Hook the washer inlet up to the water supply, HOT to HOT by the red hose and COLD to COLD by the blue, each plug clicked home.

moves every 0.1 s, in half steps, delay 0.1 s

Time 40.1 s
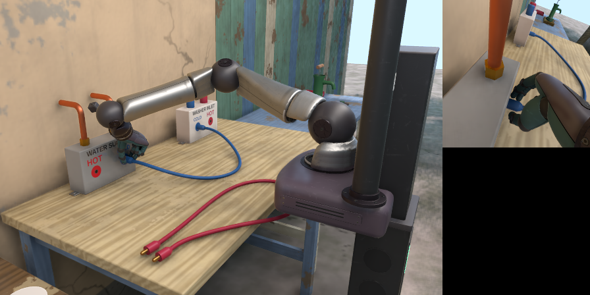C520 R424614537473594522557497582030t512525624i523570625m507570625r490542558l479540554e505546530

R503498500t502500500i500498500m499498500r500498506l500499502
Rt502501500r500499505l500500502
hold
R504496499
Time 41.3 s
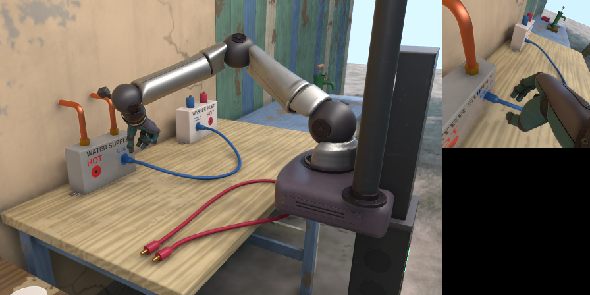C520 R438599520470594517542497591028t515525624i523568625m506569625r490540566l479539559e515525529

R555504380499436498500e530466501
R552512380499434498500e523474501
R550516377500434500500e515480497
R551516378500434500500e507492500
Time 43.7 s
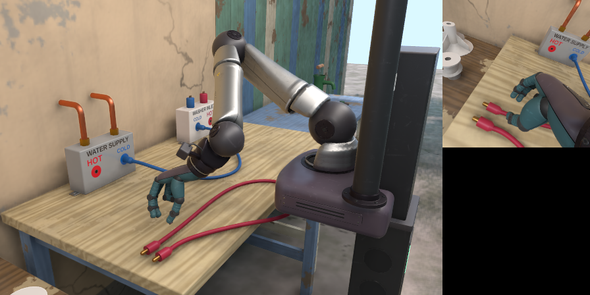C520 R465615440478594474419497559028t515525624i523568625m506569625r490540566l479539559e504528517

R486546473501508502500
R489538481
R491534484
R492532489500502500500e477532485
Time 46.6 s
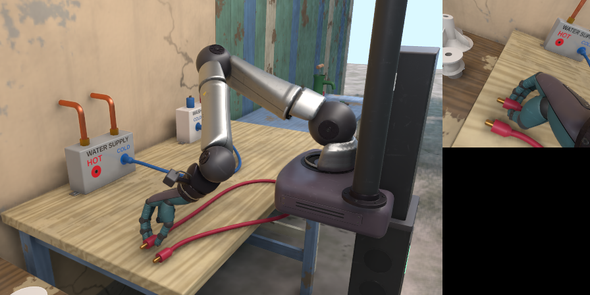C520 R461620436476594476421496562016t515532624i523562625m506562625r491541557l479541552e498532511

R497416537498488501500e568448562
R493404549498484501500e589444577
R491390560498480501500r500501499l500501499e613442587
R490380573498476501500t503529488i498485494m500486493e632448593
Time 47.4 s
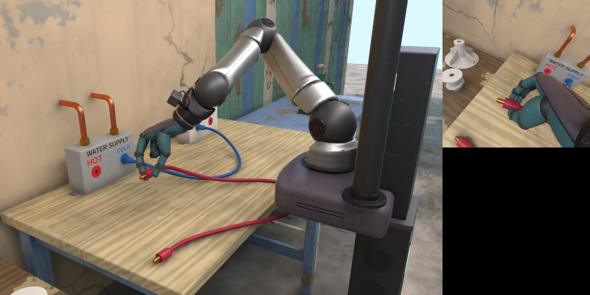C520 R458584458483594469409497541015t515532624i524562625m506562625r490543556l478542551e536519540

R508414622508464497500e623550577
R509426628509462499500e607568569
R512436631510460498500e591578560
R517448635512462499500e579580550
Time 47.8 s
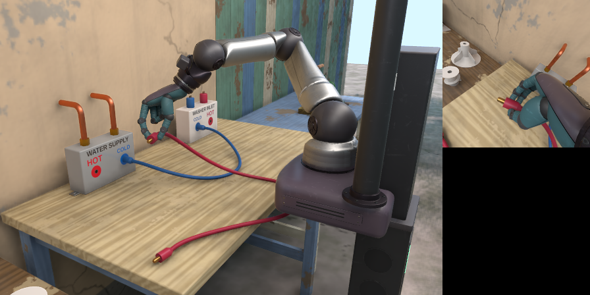C520 R459571480491595471402497520015t515532624i523562625m505562625r490543556l478542551e556529553

R521456637512468499500e569576539
R526466638509474499500e564570531
R532474639507482500500e563564524
R538482640e563556517
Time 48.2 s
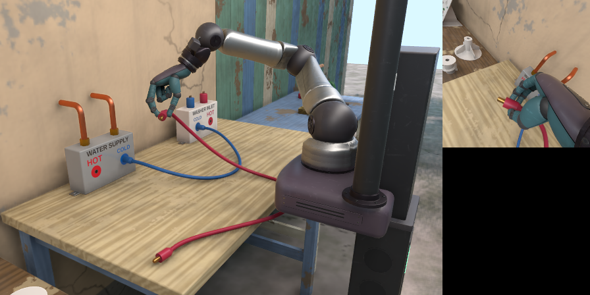C520 R463564504496597475400497503015t515532624i523562625m505562625r490543556l478542551e567542559

R544490638504498499500e567550512
R548500637502506499500e569542505
R552508637500514500500t503534483i498480492e573538500
R556514634498520501500e575538496
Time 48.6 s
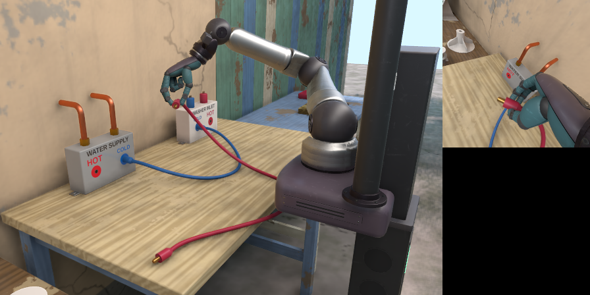C520 R470564529495597475400496505015t515532624i523562625m505562625r490543556l478542551e580550561

R559518632497524500500t502531486i498482493m500484492e571538494
R559522632497528500500t501524491i498486495m500487494e569534490
R559524632496528501500e562528488
R559524632496530501500e557526487
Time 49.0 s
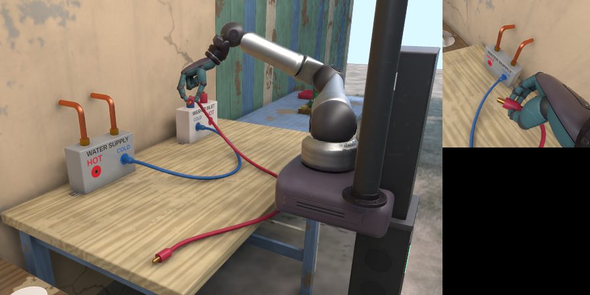C520 R479568552491596474402496521015t514532624i524562625m505562625r490543556l478542551e592556560

R561524631496530501500t502525490i498487495e550528487
R561522631497530502500e541526488
R561524631497528502500e538524488
R561524631497528502500e527516490
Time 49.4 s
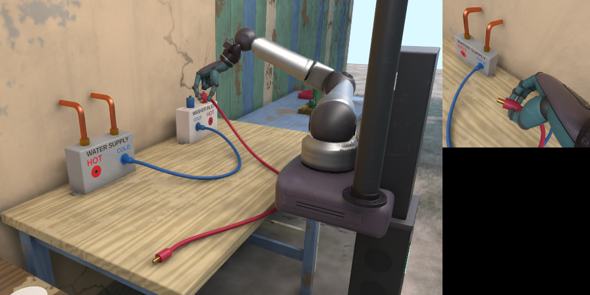C520 R489572576485595473407496538015t514532624i524561625m505562625r490543556l478542551e600561558

R559524629497530502500e521514492
R559522629497530502500e514514495
R561520628497530502500t503529488i497485495m500486493e508512497
R561522628497530502500t503525490i498487495m500487494e500512500
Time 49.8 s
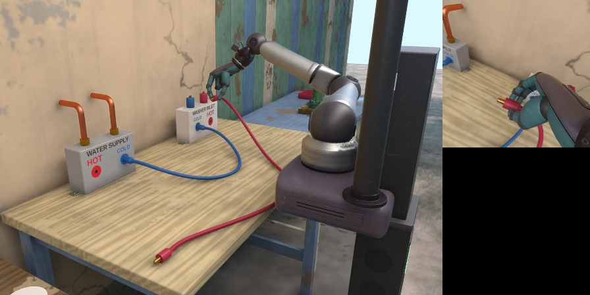C520 R498576599479594473416497554015t514532624i524561625m505562625r490543556l478542551e603564557

R559524629497530502500t503527489i498486495e494512502
R559522629500530503500t503530487i498484494m500485493e486504508
R558526628500534503500t504534484i497482493m500483491
R555532623500540503500t504535483m499482491e486502505
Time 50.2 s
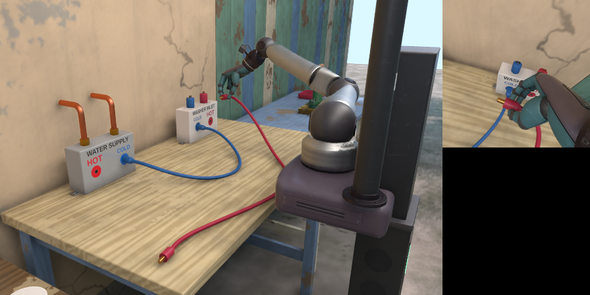C520 R508581623473593475427497568015t515532624i524561625m507562625r490543556l478542551e601565558

R547540611500550503500e489506505
R537544594501558502500e500510500
R525544570501564502500
R513550547502566499500
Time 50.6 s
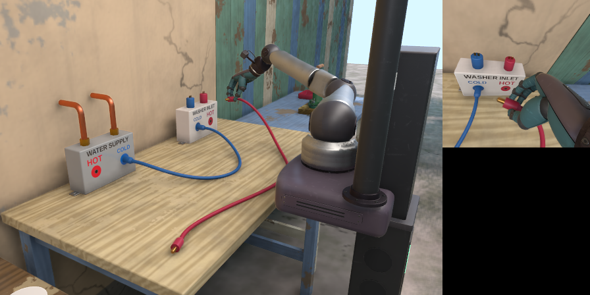C520 R514588641465592485453497588015t515532624i524562625m504562625r490543556l478542551e600566558

R502552528502568499500i497481492
R492552510503568498500e506480498
R486550498503568498500e497478500
R482550488500568497500e482480505
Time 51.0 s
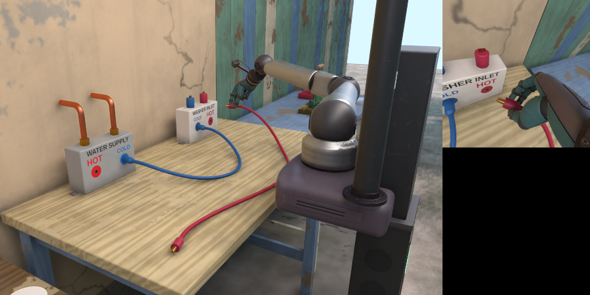C520 R514598645463593500491497600014t515532624i525561625m504562625r490543556l478542551e602563557

R480550485500568497500e465484513
R480548485500568497500
R478548486500568497500
R475544488500560497500
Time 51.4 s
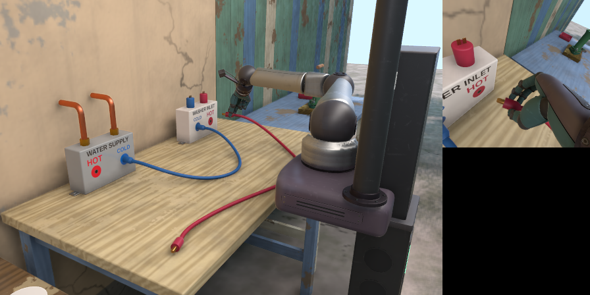C520 R510607643468594514531497595014t514532624i525561625m504562625r490543556l478542551e595560559

R470538496500550497500
R467528506499536498500e424514517
R465520513500522500500t503528488i496484494m501486493
R472512512500510500500t502524491i496486495m502487494
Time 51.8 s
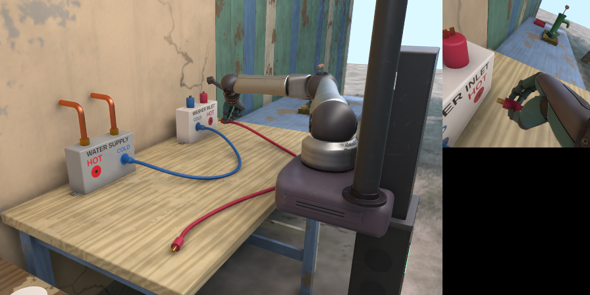C520 R505613644473594521553496584015t514532624i525561625m504562625r490543556l478542551e582562562

hold
R496498501m500488494
hold
Rt503526490i498487495
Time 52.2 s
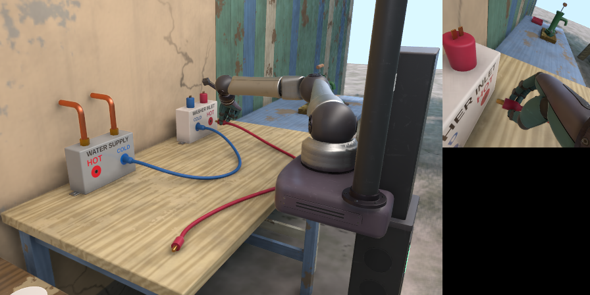C520 R503614646473594522555496584015t514531624i524561625m506562625r490543556l478542551e579562563

hold
hold
hold
R499496496
R498496494
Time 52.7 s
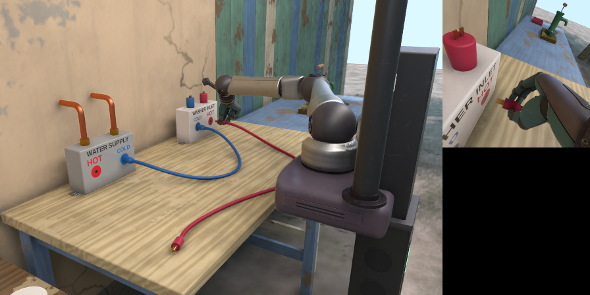C520 R503614645473594522555496584015t514531624i524561625m506562625r490543556l478542551e579562563

hold
R499498496
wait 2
R492500503500502500500
R484502509500506500500
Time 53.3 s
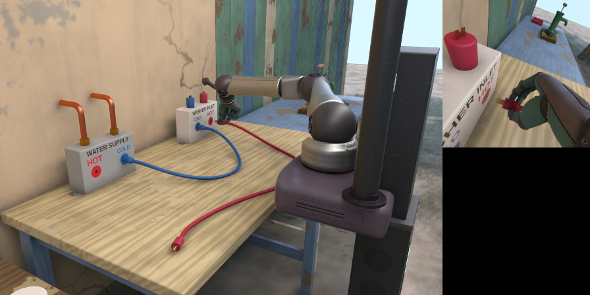C520 R503614645473594522555496584015t514531624i524561625m506562625r490543556l478542551e578562563

R478502511
R480502509500506500500
R484500509
R484498509
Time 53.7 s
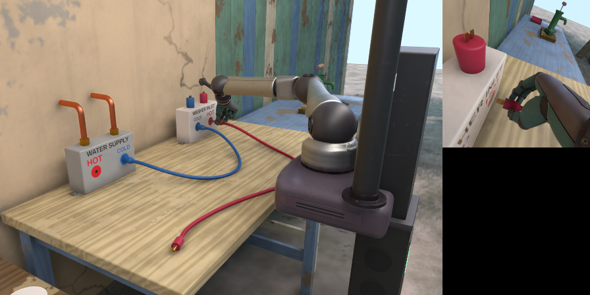C520 R499615647474594522557496582015t514531624i524561625m506562625r490543556l478542551e573563563

R486498508
R485498506
hold
R496496501
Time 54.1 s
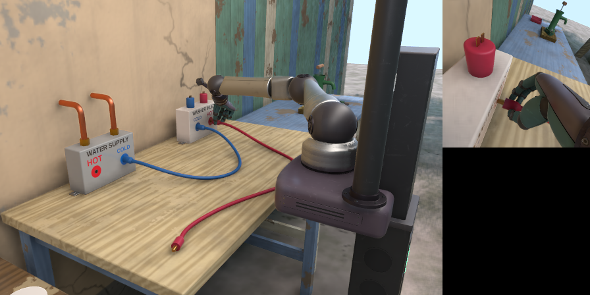C520 R497615649474594522558496581015t514531624i524561625m505562625r490543556l478542551e569563563

Rt505530488i497484494m500487494
Rt505533485i496483493m500485493
Rt506536483i496481492m500483492
hold
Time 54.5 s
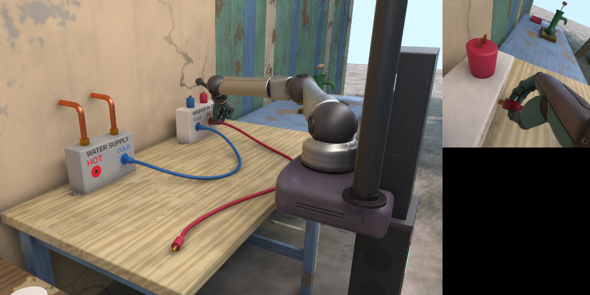C520 R496615649474594522558496581015t514532624i522561625m506562625r490543556l478542551e569563563

R494496499
R488496501
R484496502
R482496503
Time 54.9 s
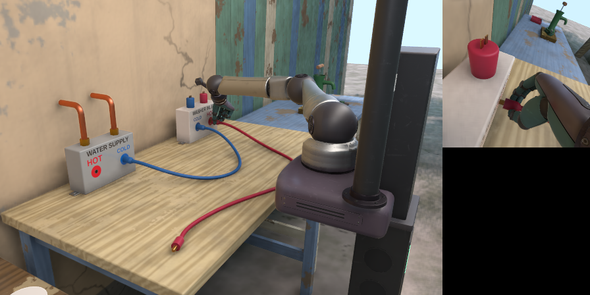C520 R495615649474594522558496581015t514532624i522561625m507562625r490543556l478542551e567563563

R484496502e481510501
R483496500
R480496502
R477498502
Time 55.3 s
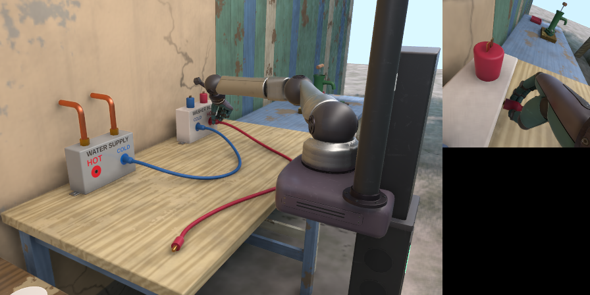C520 R494615650475594522558496581015t512532624i522561625m507562625r490543556l478542551e565564563

R475496503
R475498503t510535483i499482493m498482491
R475498503
R475496503t508536483
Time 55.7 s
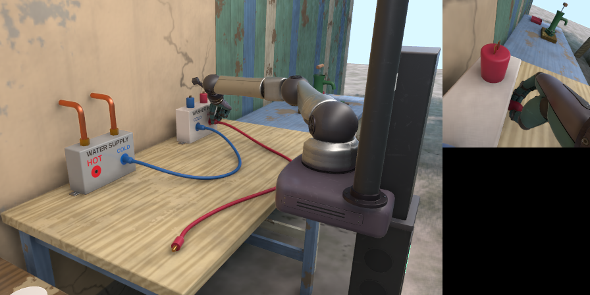C520 R493614651475594522559496581015t511532623i522561625m505563625r490543556l478542551e563564563

R478498501
R485498496
R488498494
hold
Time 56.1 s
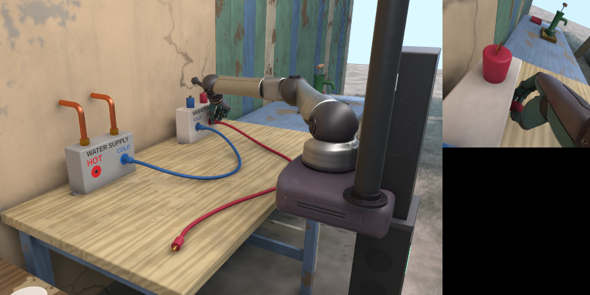C520 R493614651475594523559496581015t509532623i522561625m505563625r490543556l478542551e562564563

hold
hold
R494498495
R503498493
hold
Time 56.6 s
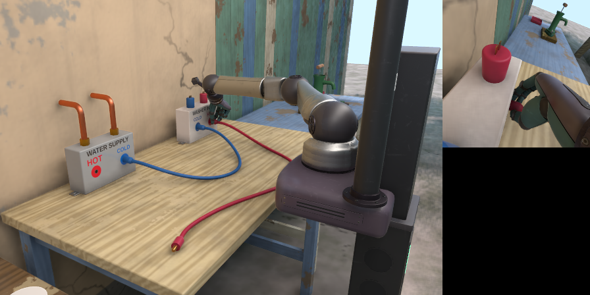C520 R493614651475594523558496581015t510532623i522561625m505563625r490543556l478542551e564563563

R501496494
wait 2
R500496497t504519494i499491497m500490496
Rt499500500i500499500m500499500
R502494499t500498500i500502500m500502500
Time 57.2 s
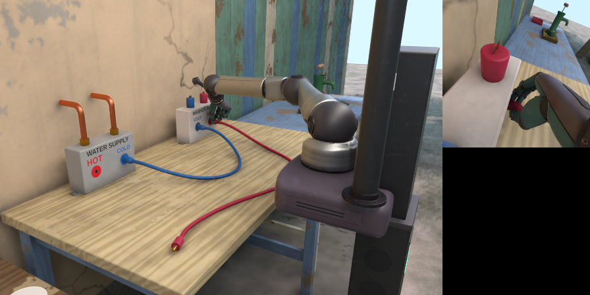C520 R493614651474594523558496582016t510531624i523562625m505563625r490543556l478542551e565563563

Rt500496500i500504500m500504500
R502494499t502494500i500506500m500506500r500499502l500499501
R503492498t504495500m501505500r500497503l501497503
Rt504497500i501503500m501501500r500498506l500498504
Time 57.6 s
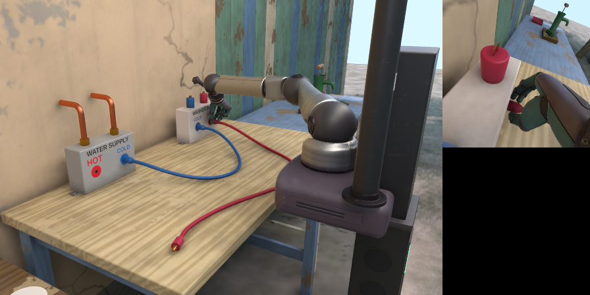C520 R493614651474594522558496582028t512525624i523567625m505569626r490542557l478541552e565563563

Rr500499504l501498506
Rr500500503
Rr500501504l501500504
Rt501501501l500500502
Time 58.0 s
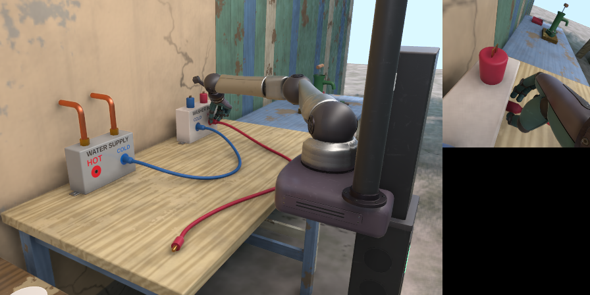C520 R493613651474594522558496582029t514525624i524568625m506568625r490540562l479539558e565563563

R502494496r500500502l500500502
R509482491r500500502
R517466483
R530444466500498500500r500499501e552476498
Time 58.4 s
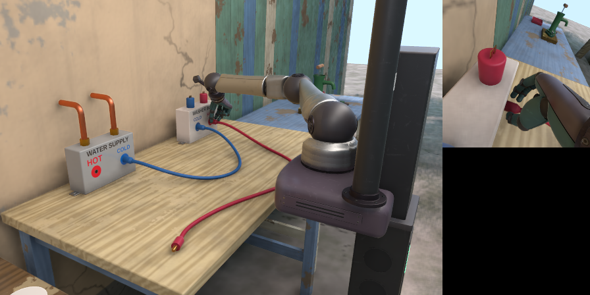C520 R495611650474594522558496582028t515526625i524568625m506568625r490541565l478539560e567561563

R538430449500494500500
R537428425500486500500
R530436403500480500500
R514456385498472501500e595472479
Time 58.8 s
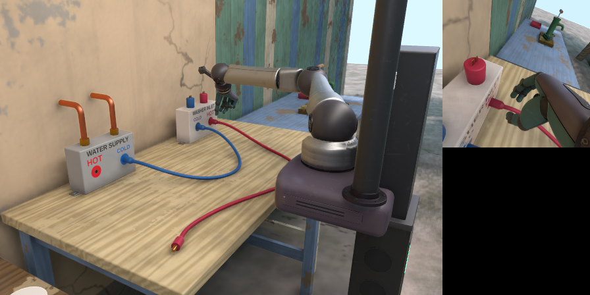C520 R501600639473594521552496585028t515526625i524568625m506568625r490540566l479539560e581555562

R500476375498466501500e585486479
R489492370498462501500e574494480
R483502368499460498500e562496481
R480506367499458498500e553498482
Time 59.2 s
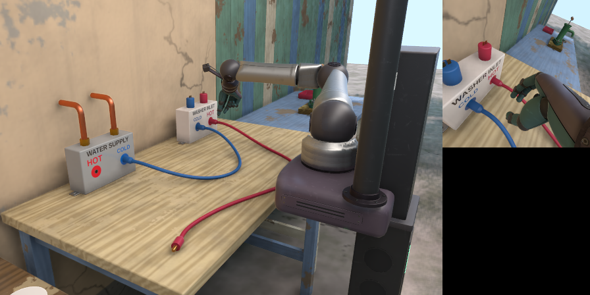C520 R500597618469594515534496594028t515526625i524568625m506568625r490540566l479539560e595552558

R480508367499458498500e549502483
R480506367498460501500e545502483
R480506367498460501500e538504485
R481504369498460501500e532506487
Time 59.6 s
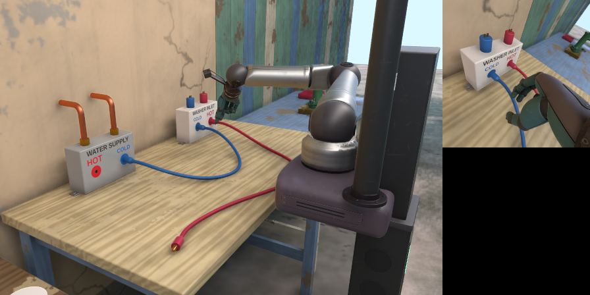C520 R497598595466594507510496599028t515526625i524568625m506568625r490540566l479539560e602552556

R482506371500460500500e526506489
R481506369500460500500e519506492
R481506369500460500500e515504494
R479506370497458500500e508504497
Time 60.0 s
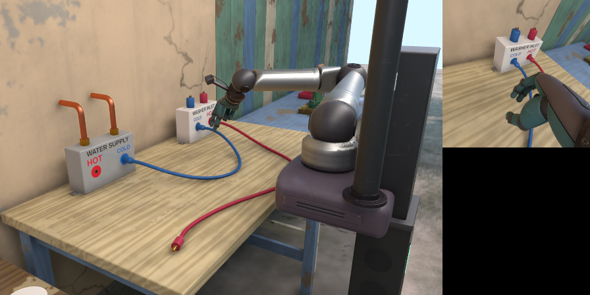C520 R494599572466594499486496599028t515526625i524568625m506568625r490540566l479539560e606553554

R481506372497458500500e504504499
R481506372498460501500e497504502
R482506371500460500500e487506506
R479506370500460500500
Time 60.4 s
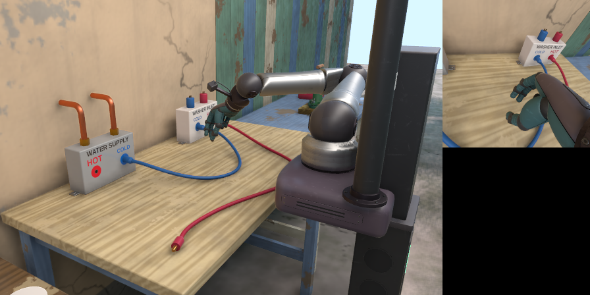C520 R491601550467594490463496593028t515526625i524568625m506568625r490540566l479539560e606554554

R479506370500460500500
R479504370500460500500
R481504372500460500500e449498519
R481506372498460501500e441504520
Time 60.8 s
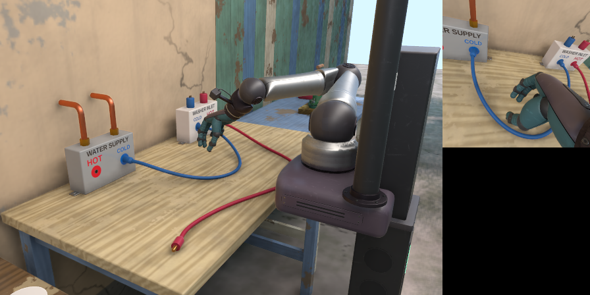C520 R488601527470594483442496581028t515526625i524568625m506568625r490540566l479539560e599553557

R479506370497460500500e428502524
R479506370497460500500e416500523
R479506370500460500500e403496522
R481506372500460500500e391496516
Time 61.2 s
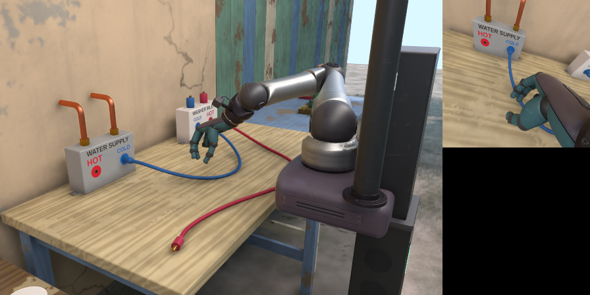C520 R485603504475594476424497565028t515526625i524568625m506568625r490540566l479539560e585553561

R481506372500460500500e383496511
R479506370500460500500e371496505
R479506370498460501500
R479506370498460501500
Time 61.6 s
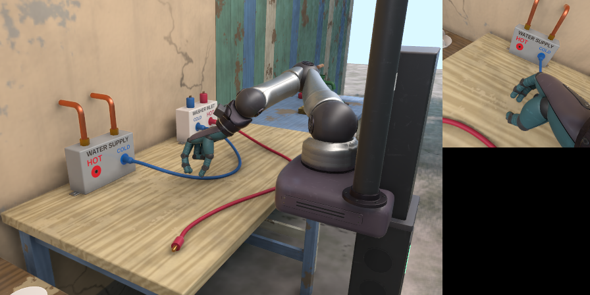C520 R482604482482594471411497545028t515526625i524568625m506568625r490540566l479539560e563552562

R481506372498460501500
R482504381500464500500
R484504394500468500500e385500466
R489502415500474500500e410504470
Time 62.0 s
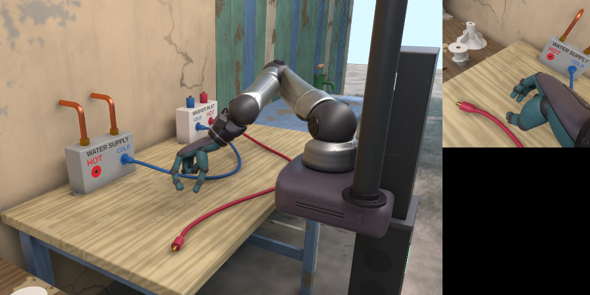C520 R479605461489594468403497524028t515526625i524568625m506568625r490540566l479539560e541551556

R492502437500480500500
R496500463
hold
hold
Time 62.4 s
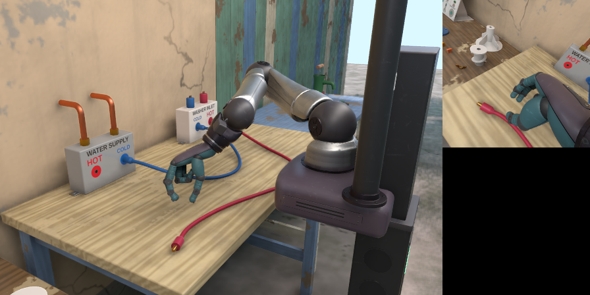C520 R478605452492594467401497516028t515526625i524568625m506568625r490540566l479539560e532551553

hold
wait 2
R504500502
hold
hold
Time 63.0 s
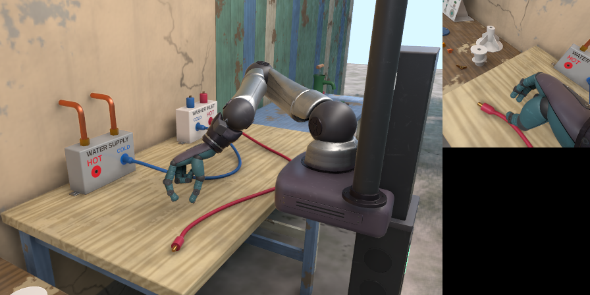C520 R478606452492594467401497516028t515526625i524568625m506568625r490540566l479539560e532551553

hold
hold
R500512493498502501500
R499524481498504501500
R496544466500508500500
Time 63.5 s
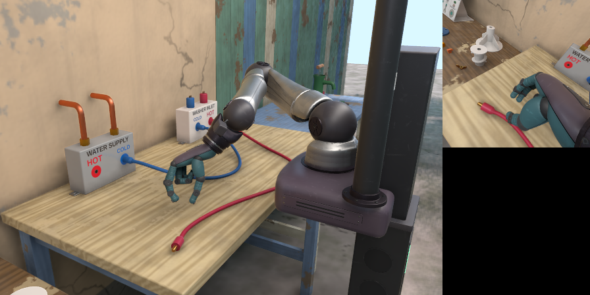C520 R478607451491594466401497517028t515526625i524568625m506568625r490540566l479539560e530552552

R494556457500510500500
R493558456500510500500
R495552462501508502500
R496542471501506502500
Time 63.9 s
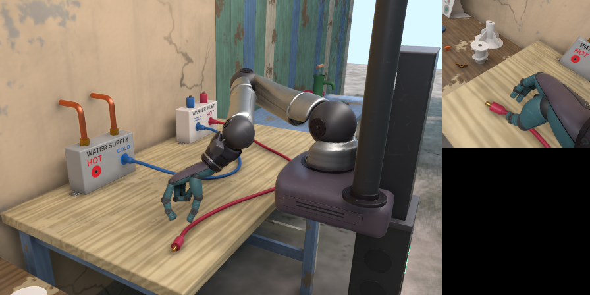C520 R476617444489594467403497522028t515526625i524568625m506568625r490540566l479539560e517557545

R498534477
R499530481500504500500
R498530484
R500530486e478530483
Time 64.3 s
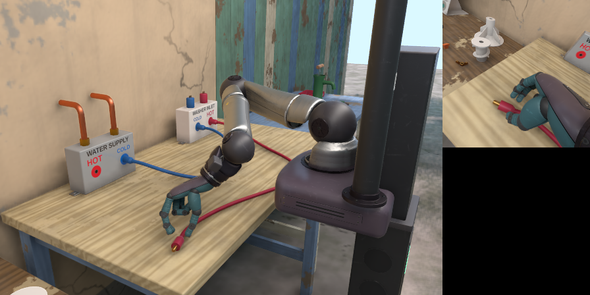C520 R476623441488594468403497524028t515526625i524568625m506568625r490540566l479539560e511561540

R501526487
R501518494
hold
hold
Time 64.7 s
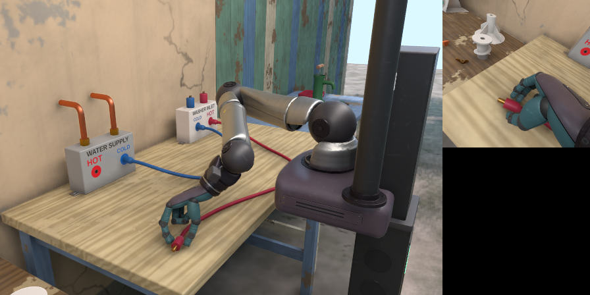C520 R475627439488594468403497525028t515526625i524568625m506568625r490540566l479539560e509565538

R503498500
hold
Rt500506500i500495500m500495500
hold
Rt500506500i500495500m500495500
Ri500495500m500494500
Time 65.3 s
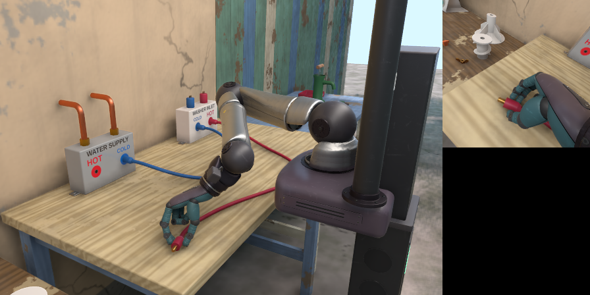C520 R475627439488594468403497525020t515530625i524564626m506564626r490540566l479539560e509565538

Rt500508497i499497499m500496498
Rt502523491i498490496m500490495r500501498l500500498
Rt504537483i497484494m499485492r500500497l501500497
Rt505538481i498482493m499482491
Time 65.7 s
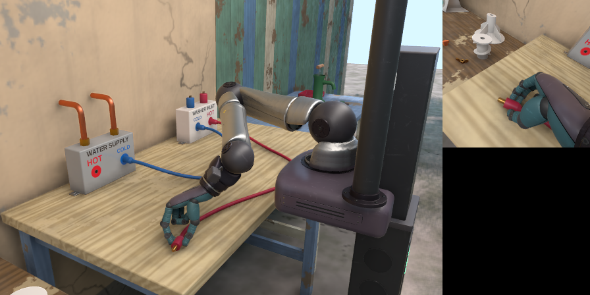C520 R475627439488594468403497525016t515532624i523563625m506563625r490540564l479539558e509565538

Rr500500497l501501497
Rt504536482i498481492r500500497
Rl500500498
Rr500500497l500500498
